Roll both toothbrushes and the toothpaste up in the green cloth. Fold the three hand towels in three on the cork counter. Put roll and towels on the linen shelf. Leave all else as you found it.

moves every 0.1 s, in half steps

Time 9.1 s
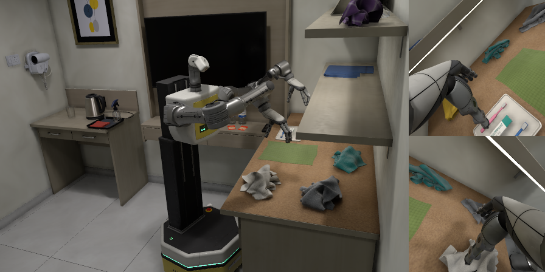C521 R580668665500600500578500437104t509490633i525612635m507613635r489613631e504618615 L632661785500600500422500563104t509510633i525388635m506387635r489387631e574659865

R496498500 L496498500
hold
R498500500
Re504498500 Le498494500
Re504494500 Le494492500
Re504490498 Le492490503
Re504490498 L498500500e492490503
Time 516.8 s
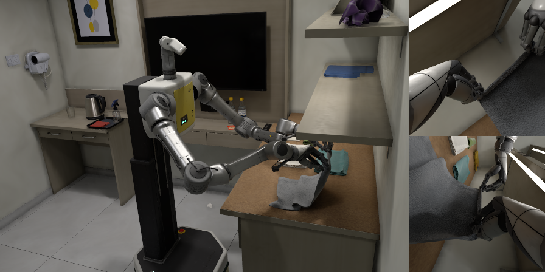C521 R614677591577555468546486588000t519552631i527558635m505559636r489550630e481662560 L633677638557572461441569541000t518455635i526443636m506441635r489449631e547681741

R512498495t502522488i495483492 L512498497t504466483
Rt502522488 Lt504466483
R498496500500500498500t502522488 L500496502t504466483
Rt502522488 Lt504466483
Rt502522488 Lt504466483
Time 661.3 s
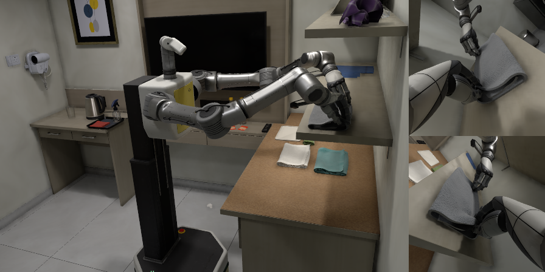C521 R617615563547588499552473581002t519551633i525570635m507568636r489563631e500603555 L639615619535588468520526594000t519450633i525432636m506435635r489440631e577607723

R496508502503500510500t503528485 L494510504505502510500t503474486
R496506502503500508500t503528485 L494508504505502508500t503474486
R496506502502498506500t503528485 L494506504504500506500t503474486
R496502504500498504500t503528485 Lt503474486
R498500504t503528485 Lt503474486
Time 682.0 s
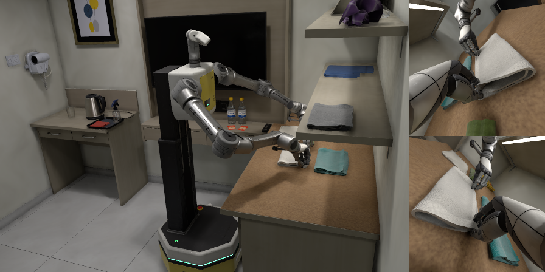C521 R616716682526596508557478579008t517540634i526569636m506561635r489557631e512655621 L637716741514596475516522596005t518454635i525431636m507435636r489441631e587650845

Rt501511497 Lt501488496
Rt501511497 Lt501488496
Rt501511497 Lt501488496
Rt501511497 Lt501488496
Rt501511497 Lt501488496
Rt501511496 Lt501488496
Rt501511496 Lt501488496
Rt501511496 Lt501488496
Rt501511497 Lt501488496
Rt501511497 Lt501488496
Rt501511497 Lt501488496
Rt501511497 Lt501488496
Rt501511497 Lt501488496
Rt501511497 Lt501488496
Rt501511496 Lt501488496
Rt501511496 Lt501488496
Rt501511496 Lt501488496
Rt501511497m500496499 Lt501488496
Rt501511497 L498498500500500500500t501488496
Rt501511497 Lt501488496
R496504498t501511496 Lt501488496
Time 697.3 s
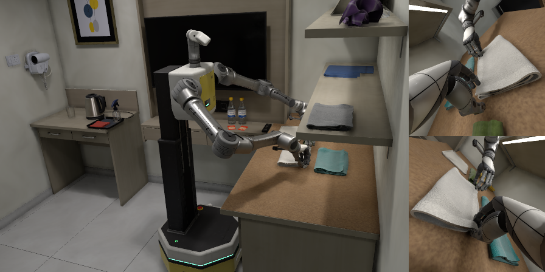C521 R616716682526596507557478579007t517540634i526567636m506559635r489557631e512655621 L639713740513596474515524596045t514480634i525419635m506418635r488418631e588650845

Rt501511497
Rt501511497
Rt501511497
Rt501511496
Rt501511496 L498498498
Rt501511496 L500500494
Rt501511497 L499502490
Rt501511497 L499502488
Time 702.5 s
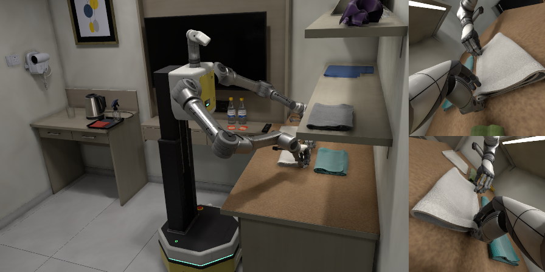C521 R616716682526596507557478579007t517540634i525567636m506559635r489557631e512655621 L639715737513596474515524596034t514475634i525425635m506425635r489426631e588652842

Rt501511496 Lt501495500i500504500m500504500r500505500
Rt501511497 Lt501495500i500505500m500504500r500505500
Rt501511497 Lt501495500i500505500m500504500r500505500
Rt501511497 Lt501495500i500505500m500504500r500505500
Rt501511496 Lt501495500i500506500m500504500r500505500
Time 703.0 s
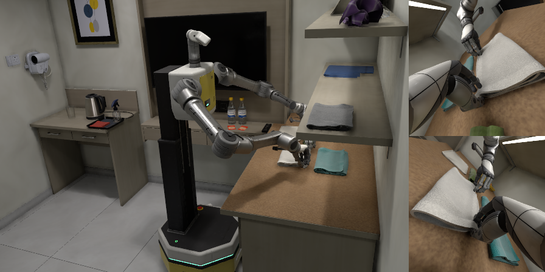C521 R616716682526596507557478579007t517540634i526567636m506559635r489557631e512655621 L639716737513596474515524596023t515469634i525429636m506431635r489433631e588652842

Rt501511496 L500502500t501495500i500506500m500504500r500505500
Rt501511497 L500504500t501495500i500507499m500504500r500505500
Rt501511497 L500504500t501495500i499508499m500504500r500505500
Rt501511497 L498504500t501495500i499504499m500504500r500505500
Rt501511496 Lt501494500m500504500r500505500
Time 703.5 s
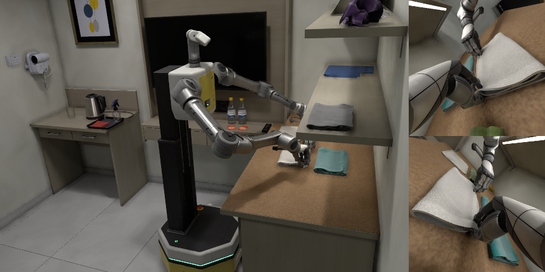C521 R616715682526596507557478579007t517540635i525567636m506559635r489557631e512655621 L639716737513596473515525596012t516463635i525433637m506437635r489442631e588653841

Rt501511496 Lt501494499m500505500r500505500
Rt501511496 L500506500t501492499m500505500r500505500
Rt501511497 L500504500t501492499m500505500r500504500
Rt501511497 Lt500497499m500506499
Rt501511497i499492498 Lm500507499
Rt501511496 Lt501493498i499505498m500503498r500496500
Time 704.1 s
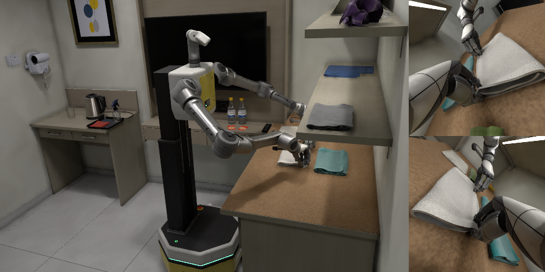C521 R616716682526596507557478579007t517540635i526567636m506559635r489557631e512655621 L639716737513596473515525596009t516462635i525432636m506442637r489449631e588653841

Rt501511496 Lt502488497i499507498m500503498r500496500
Rt501511497 Lt502484495i499509497m500504497
Rt501511497 L498504502t502485496i499509498
Rt501511497 Lt502486496
Rt501511496 Lt501487496
Rt501511496 Lt501487496
Rt501511497 Lt501487496
Rt501511497 Lt501487496
Rt501511497 Lt501487496
Rt501511496 Lt501487496
Rt501511496 Lt501487496
Rt501511497 Lt501487496
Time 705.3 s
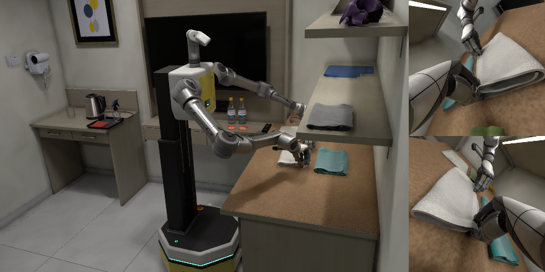C521 R616715682526596507557478579007t517540635i526567636m506559635r489557631e512655621 L639716737513595473515525596006t517458635i525433636m507440636r489445631e588653841

Rt501511497 Lt501487496
Rt501511497 Lt501487496
Rt501511496 Lt501487496
Rt501511496 Lt501487496
Rt501511496 Lt501487496
Rt501511497 Lt501487496
Rt501511497 Lt501487496
Rt501511497 Lt501487496
Rt501511497 Lt501487496
Rt501511496 Lt501487495
Rt501511496 Lt501487495
Rt501511496 Lt501487496
Rt501511497 Lt501487496
Rt501511497 Lt501487496
Rt501511497 Lt501487496
Rt501511497 Lt501487496
Rt501511496 Lt501487496
Rt501515495i498490497 Lt502484495i498511497m499507497
Rt503524490i497485495m500494497 Lt503474489i498516494m499510495
Rt504532485i497480493m500492496 Lt504466484i497521492m499513494
Rt504532485 Lt504466484
Rt504531485 Lt504468484
Rt504531485 Lt504468484
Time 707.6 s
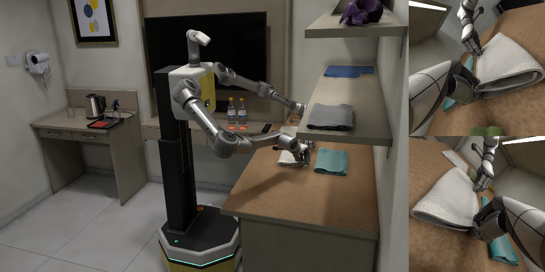C521 R616715682526596507557478579003t517543634i526566636m507559635r489557631e512654621 L639716737513595473515525596002t518455634i526435636m507440636r489445631e588653841

R496502500t504531485 Lt504468484
Rt504530485 L498504502t504468484
Rt504530486m499491496 L498502502t504468484
R496500500t504530486 L498500502t504468484
R496496500t504530486 L498496502502500498500t504468484r500501500
R496490500498498498500t504530486 L496490502t504468484
R494484502t503530486 L496484502502500496500t504469484
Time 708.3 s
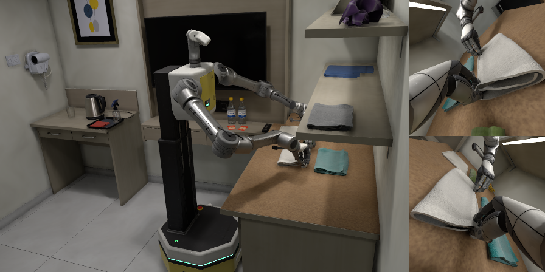C521 R616714682527596507556478580003t518544634i526567636m506560635r489557631e512654621 L639715737513596474516524596001t518455634i526435636m507440637r489445631e588652842

R492480503t503530485i496480492r500499500 L496480502t504469484
R492478503500500496500t503530485 L494478502500500496500t504469485
R494480500t503530485 L494478502t504470485i496519492
R494482498498500498500t503530485 L496480502500500498500t504470485
R496484500t503530485 L496484500502502498500t504470485
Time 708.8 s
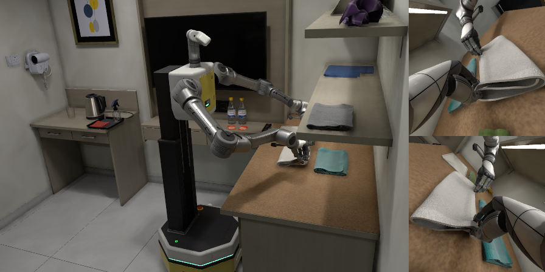C521 R615710683529596506556478580003t518544634i526567636m506560635r489556631e510653619 L639710737516595474516524596001t518454634i524435636m507440637r489446631e588650844

R496490500t503530485 L498488500t504470485
R498494500500500498500t503530485 L498492500500500498500t504470485
Rt503530485 Lt504470485
Rt503530485 L496498502t504470485
Rt503530485 Lt504470485
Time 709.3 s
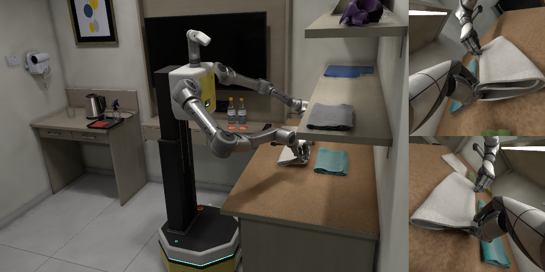C521 R615708683530595506555478580003t518544634i526567636m506560635r489556631e510653619 L638709737517595474517524596001t518454634i524435636m507440637r489446631e588649845

Rt503530485 Lt504470485
Rt503530485 Lt504470485
Rt503530485 Lt504470485
R494494500t503530485 L496494500500500498500t504470485
R492486501498500496500t503530485 L494484502500500496500t504470485
R488474503497502490500t503530485 L490472505497498492500t504470485
R484462505495502484500t503530485 L486456505495496486500t504470485
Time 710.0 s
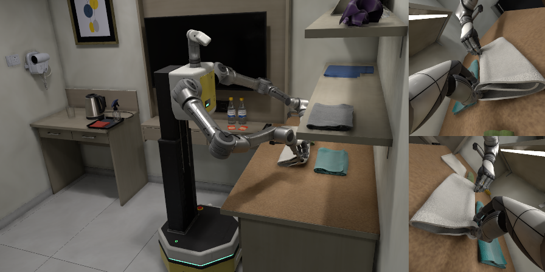C521 R614705683534594504555477580003t518544634i526567636m506560635r489556631e508654618 L638705738521594473517524596001t518454634i524435636m507440637r489446631e588648847

R480454505495502482500t503530485 L482446505493496482500t504470485
R478448506493502481500t503530485 L481440507493496481500t504470485
R479450508493504481500t503530485 L481442507493496481500t504470485
R481452507495504480500t503530485 L481446507493496481500t504470485
R480456505495504482500t503530485 L481450507493498482500t504470485
